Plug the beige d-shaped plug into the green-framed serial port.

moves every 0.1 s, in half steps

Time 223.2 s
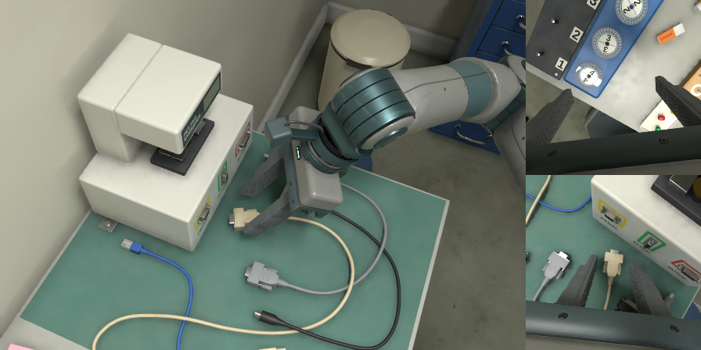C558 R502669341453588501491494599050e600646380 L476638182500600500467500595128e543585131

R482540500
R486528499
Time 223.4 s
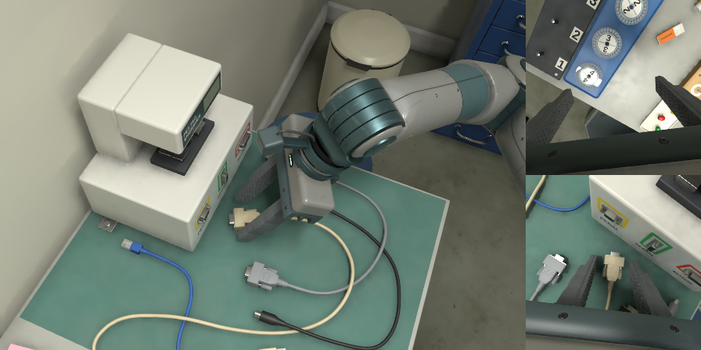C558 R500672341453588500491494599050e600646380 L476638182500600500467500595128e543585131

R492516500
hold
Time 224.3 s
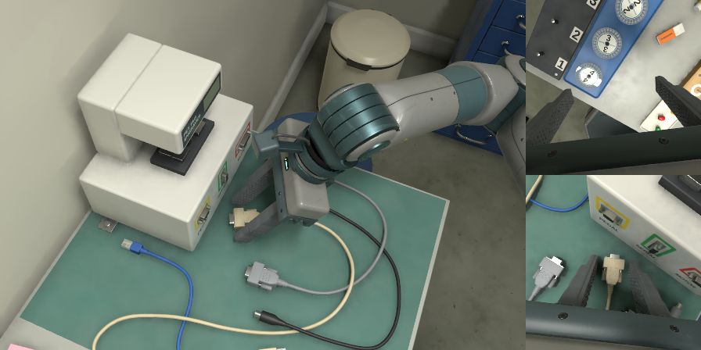C558 R499674341453588500491495599048e600645380 L476638182500600500467500595128e543585131

R502498498500500500460
R502498498500500500490
R502498498500500500490
R502498500500500500490
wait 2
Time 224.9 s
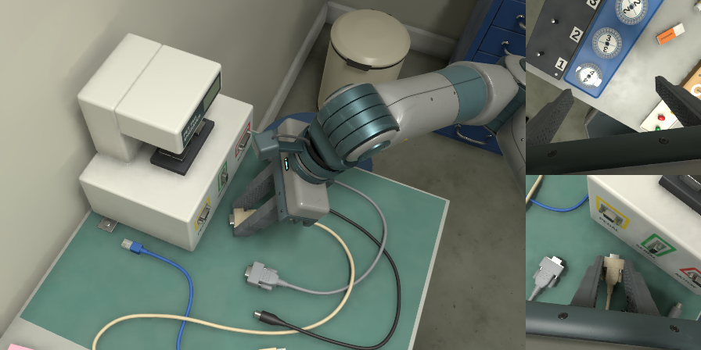C558 R499674341453588500491495599031e600645380 L476638182500600500467500595128e543585131

hold
R502498498
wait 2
R502484498e490502500
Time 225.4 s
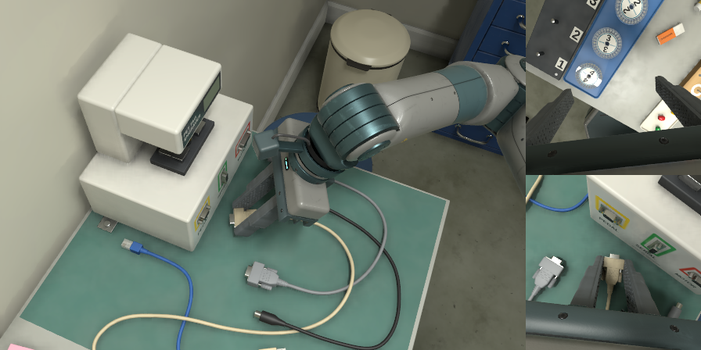C558 R499674341453588500491495599031e600645380 L476638182500600500467500595128e543585131

R502472498498500500500e484502498
R502456498489502502500
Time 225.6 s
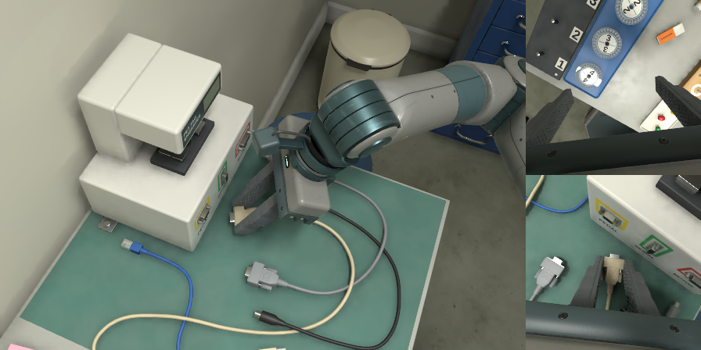C558 R499672341453588500491495599031e599646380 L476638182500600500467500595128e543585131

R504452499477506503500
R508460500464510504500
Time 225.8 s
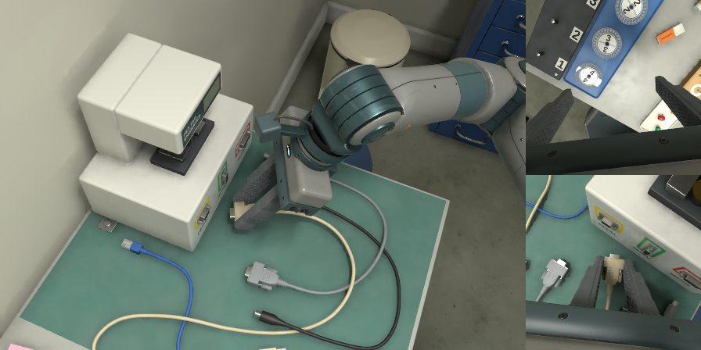C558 R499669341452588495492501600031e599646380 L476638182500600500467500595128e543585131

R510468502457512507500
R510478500454512506500e537544490
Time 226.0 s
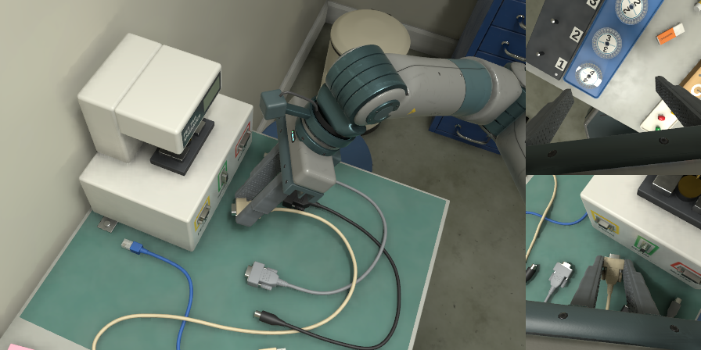C558 R500667341451586489495510599031e602648379 L476638182500600500467500595128e543585131

R510482500451512507500e538550486
R508484500451512507500e537554484
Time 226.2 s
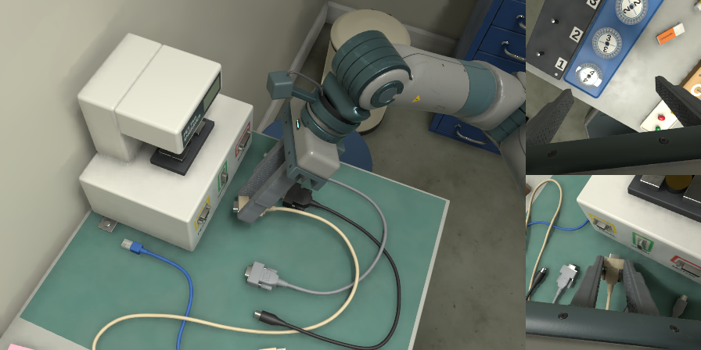C558 R501665342448582477498526596031e605652378 L476638182500600500467500595128e543585131

R508486502451514507500
R508488502452514505500
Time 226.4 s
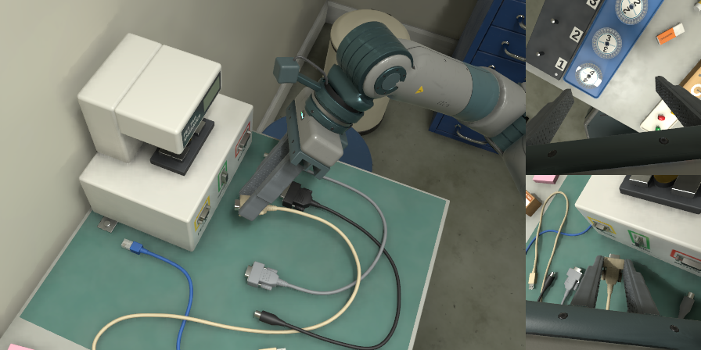C558 R501664342445577468501539592031e608656377 L476638182500600500467500595128e543585131

R510488502450514505500
R510488502449512507500
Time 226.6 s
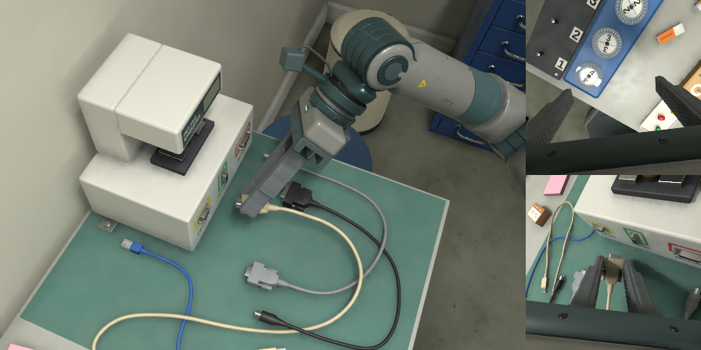C558 R502664342443572460504551586031e611660375 L476638182500600500467500595128e543585131

R509486504449512507500e530560474
R509486504451512507500e525560473
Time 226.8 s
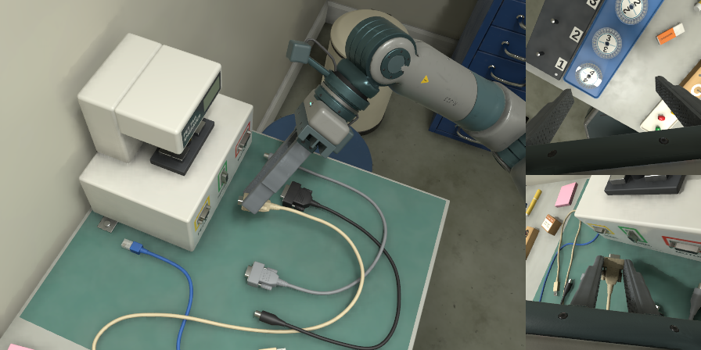C558 R502663342440564452505563578031e614664373 L476638182500600500467500595128e543585131

R507486504452512505500e521560472
R507486504452514505500
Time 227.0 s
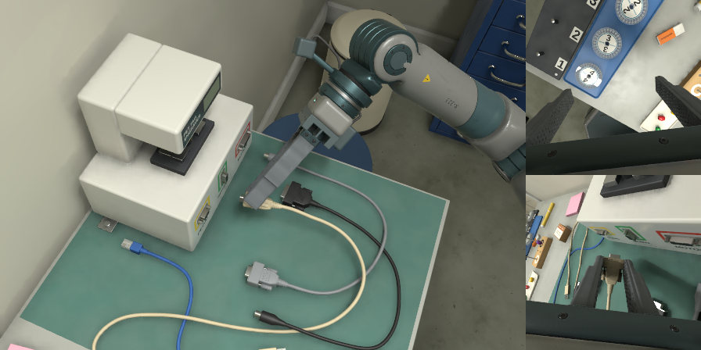C558 R503662343437556447507572569031e615669371 L476638182500600500467500595128e543585131

R507486506452514505500
R509486506451514507500
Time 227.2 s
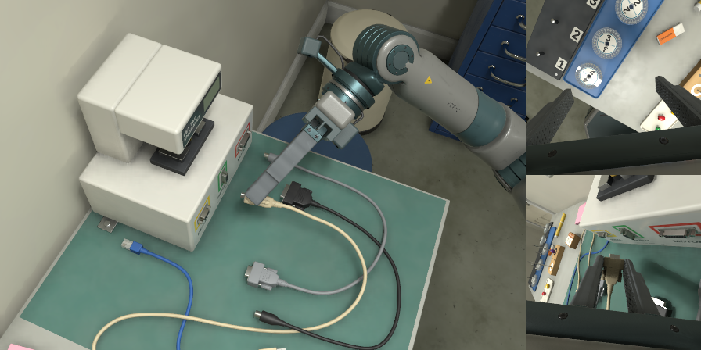C558 R503661343434548442508581558031e617673369 L476638182500600500467500595128e543585131

R508486508451512507500
R508488508449512507500
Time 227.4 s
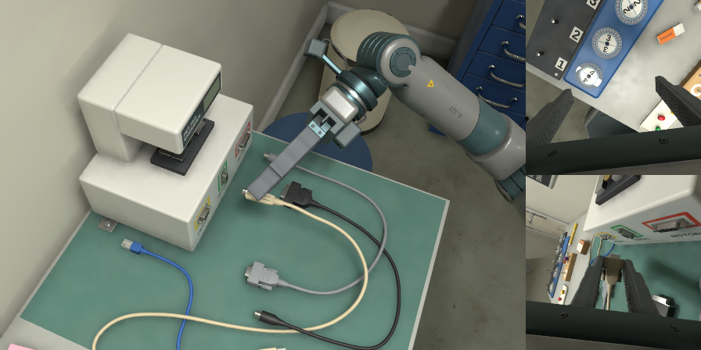C558 R504660344431538439508588546031e619678366 L476638182500600500467500595128e543585131

R506488508449512507500e512562458
R504490509449512507500e508566455
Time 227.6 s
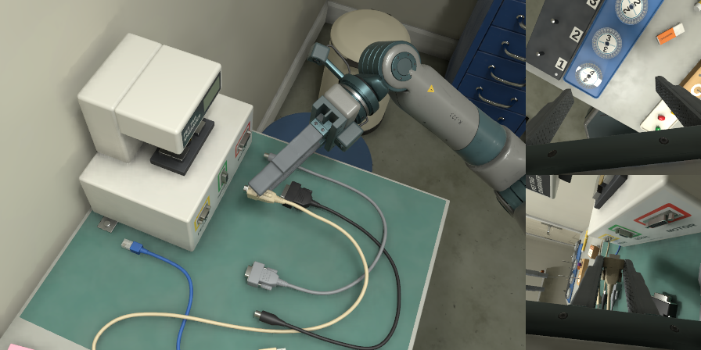C558 R504659345428528436507594533031e621682363 L476638182500600500467500595128e543585131

R502492511451512507500e502566453
R493502513455508508500
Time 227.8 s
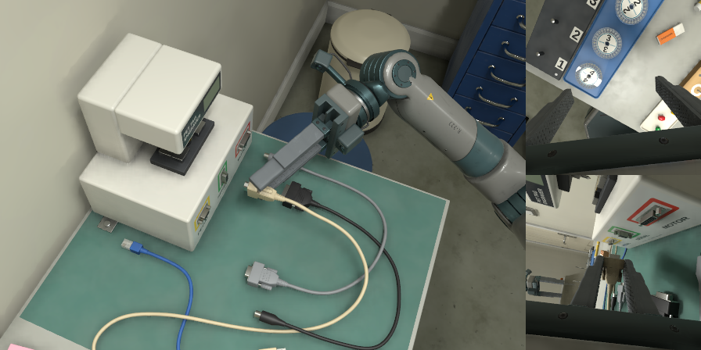C558 R504659346426518436506598520031e621688359 L476639182500600500467500595128e543585131

R482508514461506510500
R477510513474502508500
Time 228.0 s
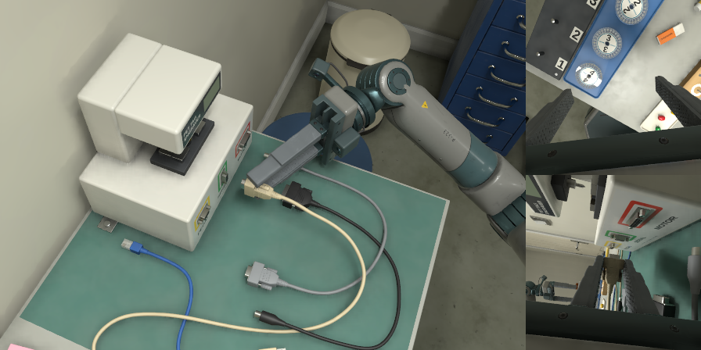C558 R502660347424509435503599510031e620693356 L476638182500600500467500595128e543585131

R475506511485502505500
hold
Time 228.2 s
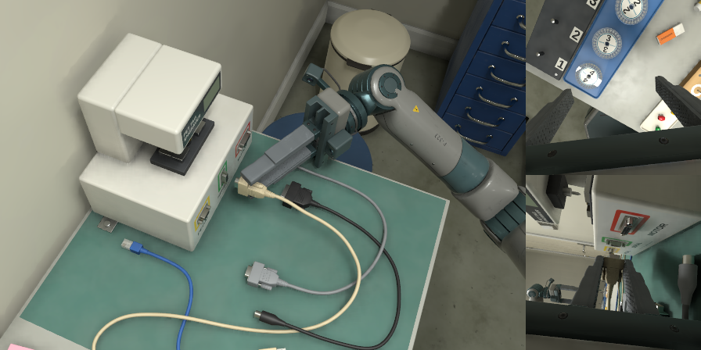C558 R501661348424506435502600506031e618695354 L476638182500600500467500595128e543585131

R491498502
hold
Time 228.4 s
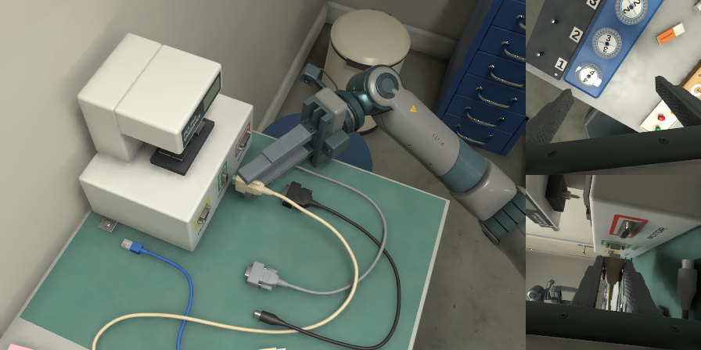C558 R500661348424505435502600505031e617695354 L476638182500600500467500595128e543585131

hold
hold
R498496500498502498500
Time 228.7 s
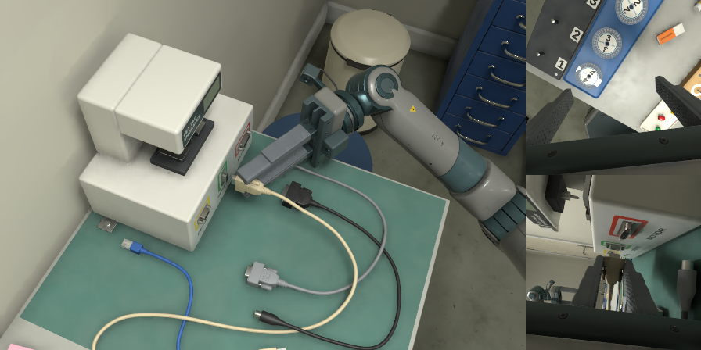C558 R499661348424505435502600505031e617695354 L476638182500600500467500595128e543585131

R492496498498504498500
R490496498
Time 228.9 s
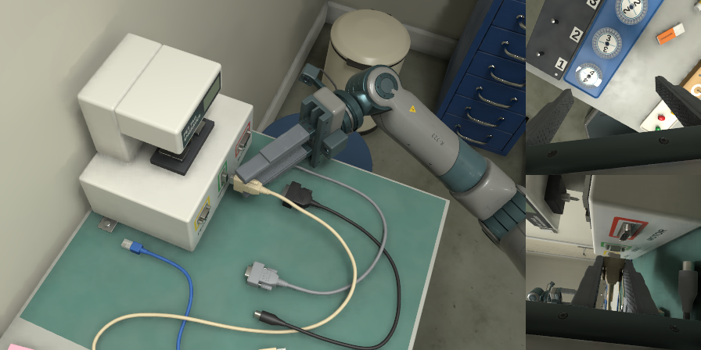C558 R499661348423505436503600505031e617695355 L476638182500600500467500595128e543585131

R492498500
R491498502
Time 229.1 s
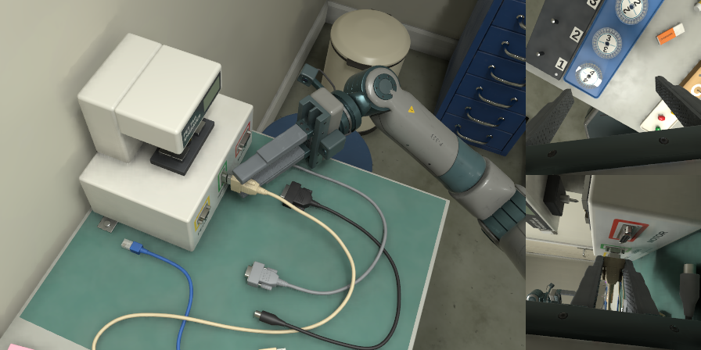C558 R498661348423506437503600505031e617695355 L476638182500600500467500595128e543585131

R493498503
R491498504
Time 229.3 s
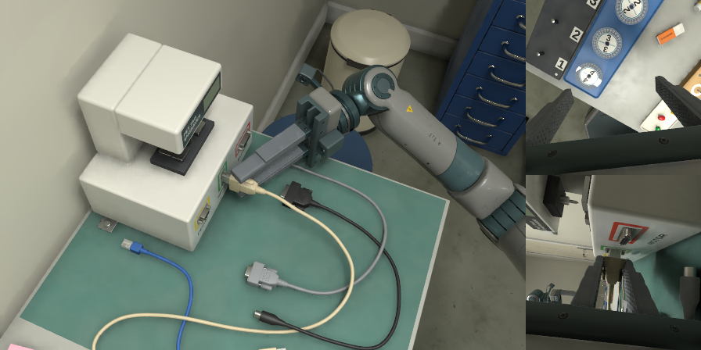C558 R497661348423505436503600505031e616694355 L476638182500600500467500595128e543585131

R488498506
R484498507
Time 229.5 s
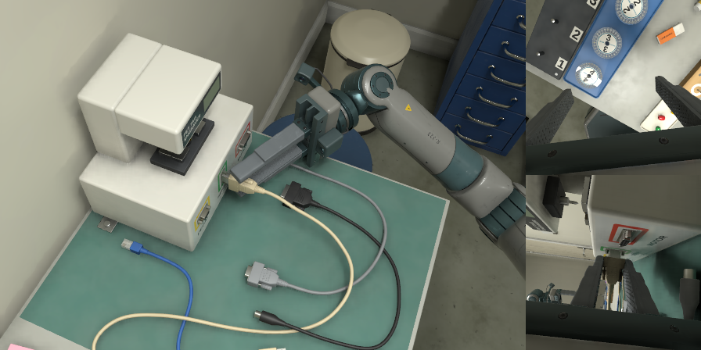C558 R497661348424506436503600505031e616694355 L476638182500600500467500595128e543585131

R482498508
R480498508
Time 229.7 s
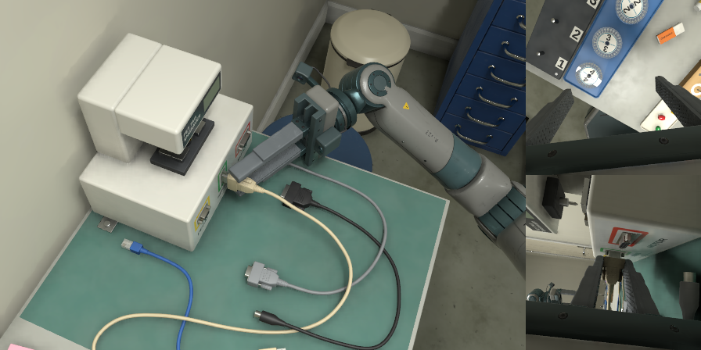C558 R497661349424506435503600505031e615694356 L476638182500600500467500595128e543585131

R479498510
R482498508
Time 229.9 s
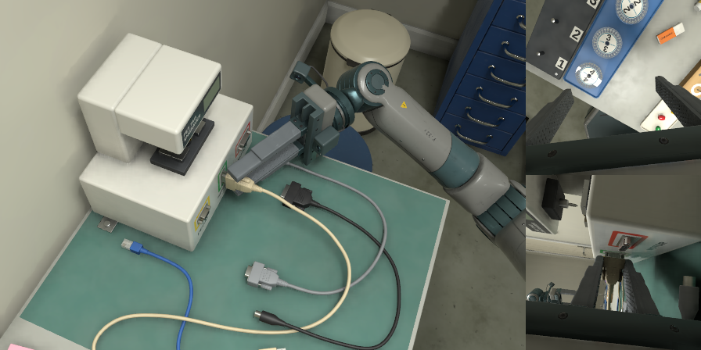C558 R496661349424506435503600505031e614694356 L476638182500600500467500595128e543585132

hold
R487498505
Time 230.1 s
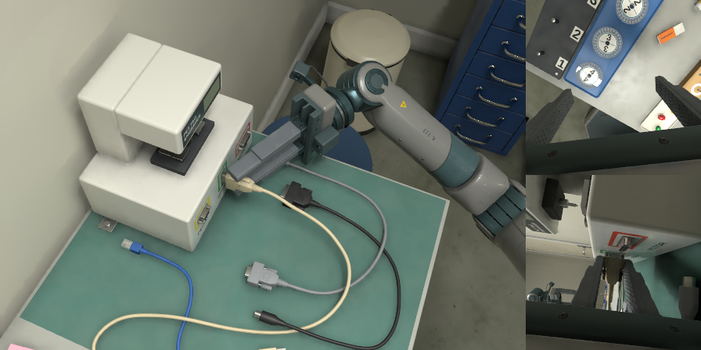C558 R496661349425506434503600505031e614693356 L476638182500600500467500595128e543585132

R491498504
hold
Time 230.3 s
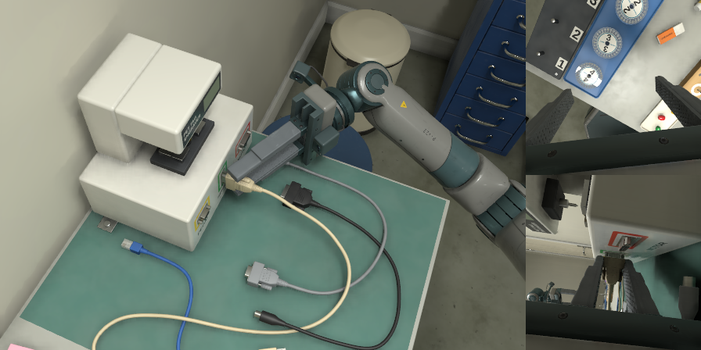C558 R496661349425506435503600505031e614693356 L476638182500600500467500595128e542585132

hold
hold
R496498501
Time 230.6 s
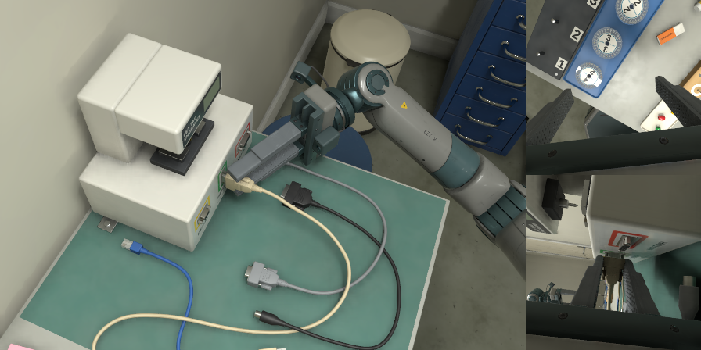C558 R496661349424506435503600505031e614694356 L476638182500600500467500594128e542585132

R500498500
R502498498
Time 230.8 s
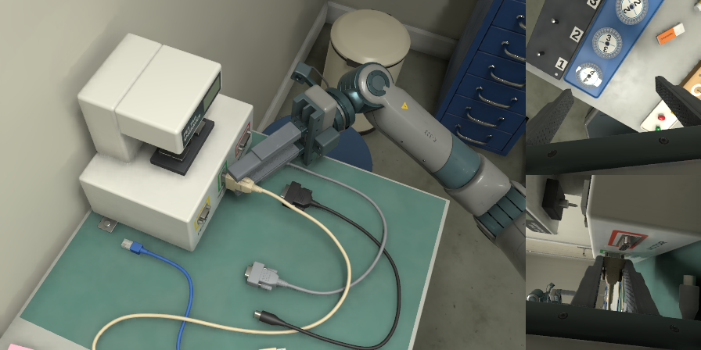C558 R496661349424505436503600505031e615694356 L476638182500600500467500595128e543585132

R505498497
hold
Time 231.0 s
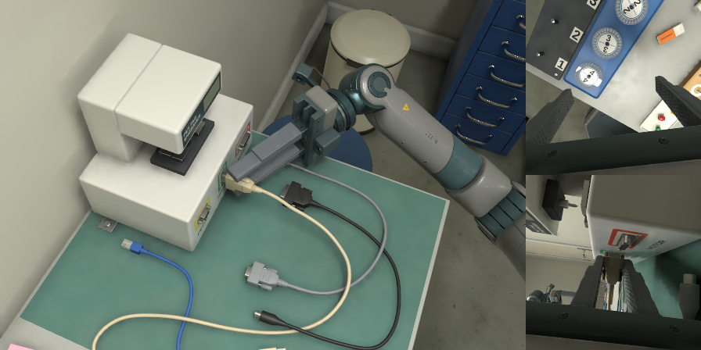C558 R496661349423505436503600505031e615694356 L476639182500600500467500595128e543585131

hold
hold
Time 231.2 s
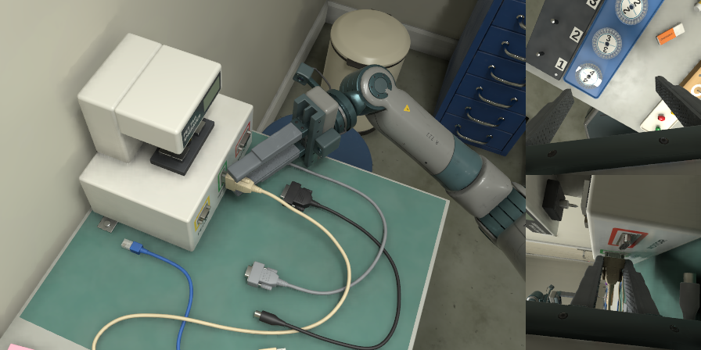C558 R496661349423505437503600505031e616694355 L476639182500600500467500595128e543585131

R502498498
R502498498500500500519
hold
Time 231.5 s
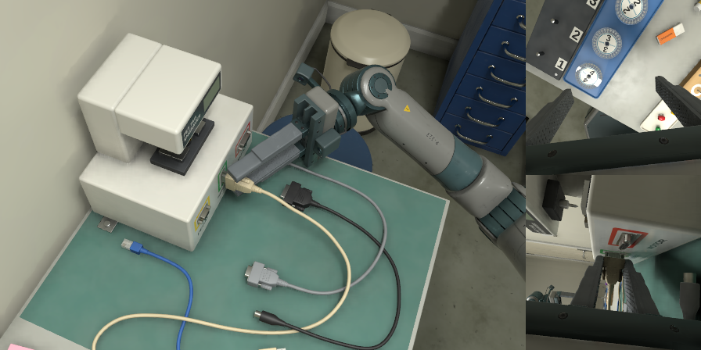C558 R496661349423505437503600505031e616694355 L476638182500600500467500595128e543585131

hold
hold
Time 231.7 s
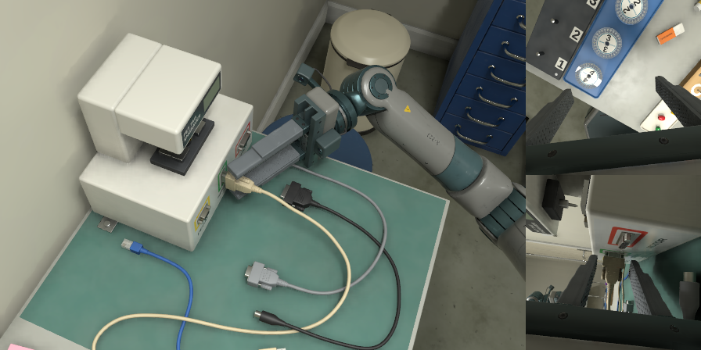C558 R496661349423505437503600504050e616694355 L476638182500600500467500595128e543585131

R502498500
R509496506
R519492515
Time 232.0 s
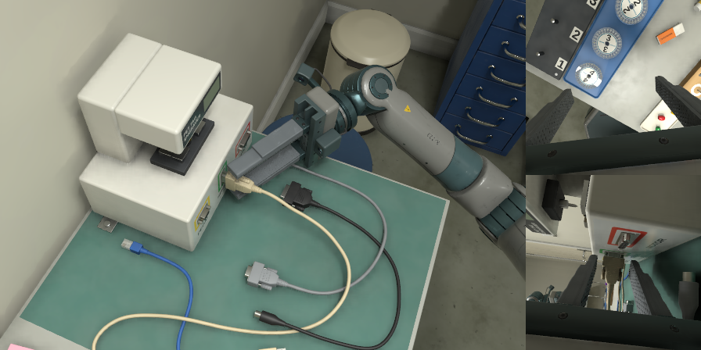C558 R496661349423505437503600504050e616694355 L476638182500600500467500595128e543585131

R538486529e512494501
R555476539e520490502
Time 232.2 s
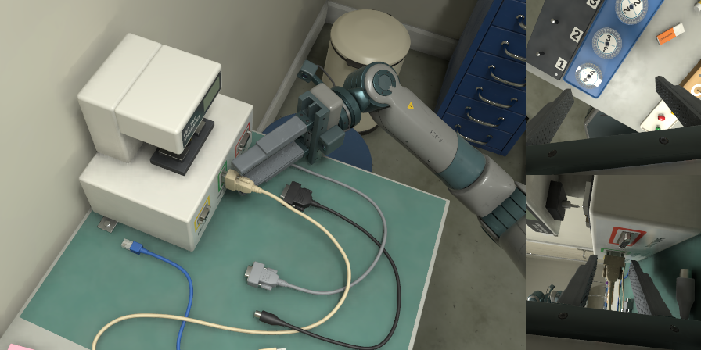C558 R498660351423506437503600504050e617694355 L476638182500600500467500595128e543585131

R567460546
R574448545
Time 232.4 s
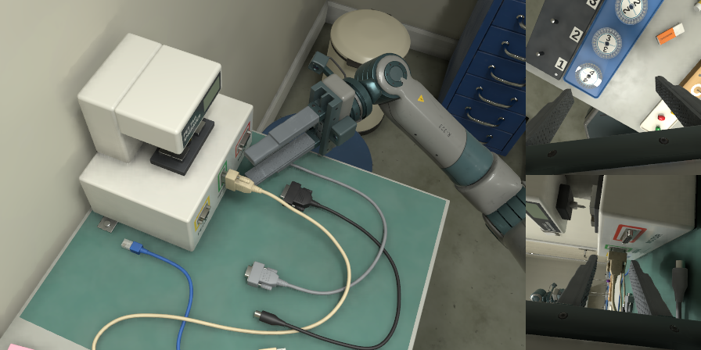C558 R503658354422505437503600504050e619693356 L476638182500600500467500595128e543585131

R569444540
R560448532
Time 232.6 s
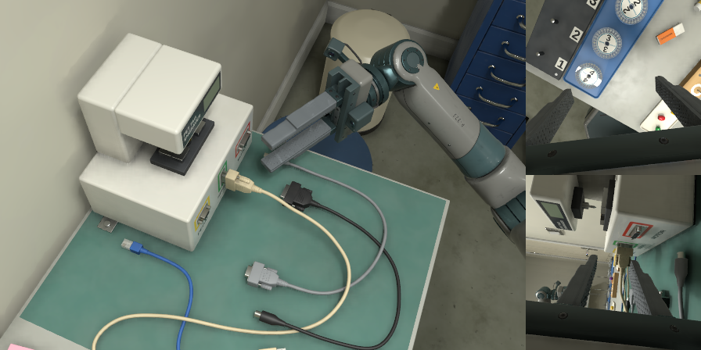C558 R509654358422506437504600505050e622690357 L476638182500600500467500595128e543585131

R544460522
R531472515
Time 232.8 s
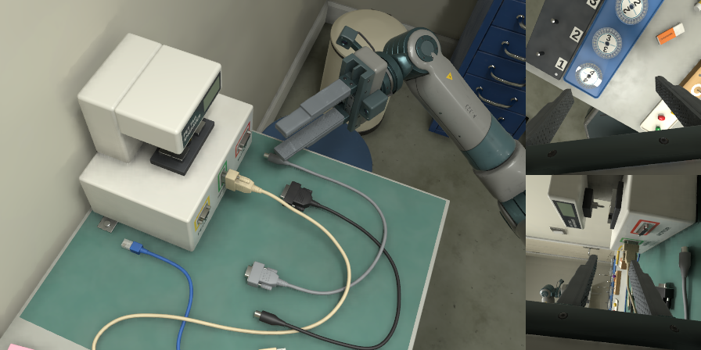C558 R513650360422506437504600505050e624688358 L476638182500600500467500595128e543585131

R519482508
hold
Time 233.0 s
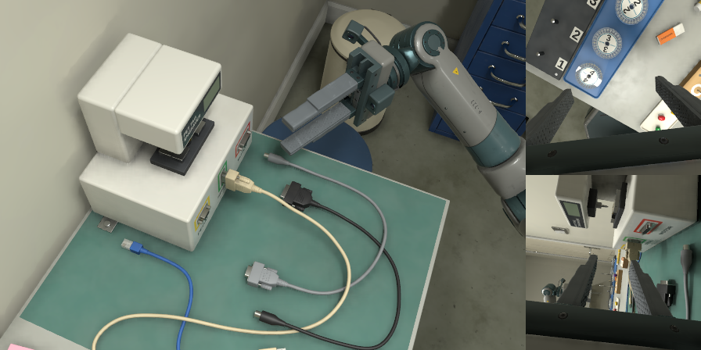C558 R515649361422506437504600505050e625688358 L476638182500600500467500595128e543585131

hold
hold
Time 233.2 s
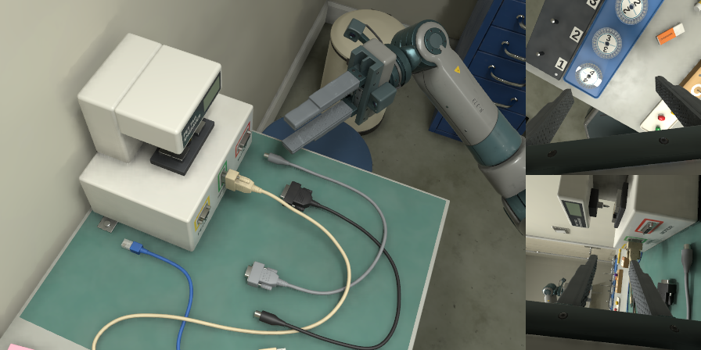C558 R515648361423506437503600505050e625687358 L476638182500600500467500595128e543585131

hold
R502498498
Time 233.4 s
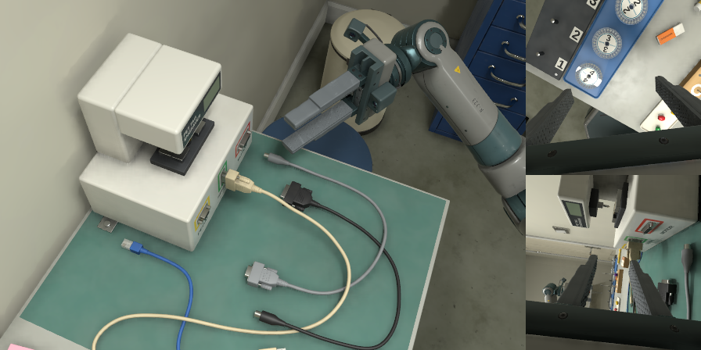C558 R515648361423505437503600504050e625687358 L476638182500600500467500595128e543585131

hold
hold
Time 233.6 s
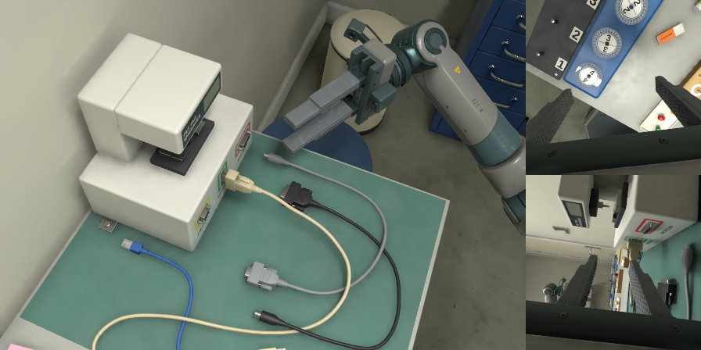C558 R515648361423505437503600504050e625687358 L476638182500600500467500595128e543585131

hold
hold
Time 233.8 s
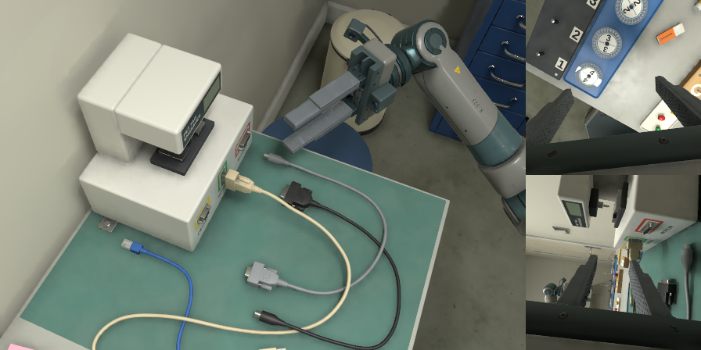C558 R515648361423505437503600504050e625687358 L476638182500600500467500595128e543585131

done
